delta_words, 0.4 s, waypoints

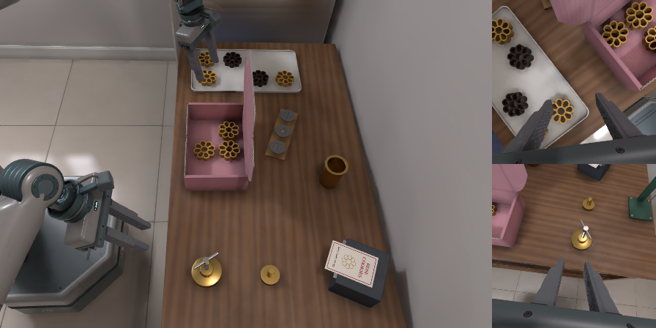R -166 758 293, 50 86 2, 4 0 -100, 35. L -65 841 874, 20 98 -6, -46 4 -89, 78. Base. Camera 949, 5 85 53, 100 -6 0

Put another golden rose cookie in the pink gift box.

R away 1 tipaway 0 L left 11 down 43 away 138 cw 15 tipleft 5 B500500500
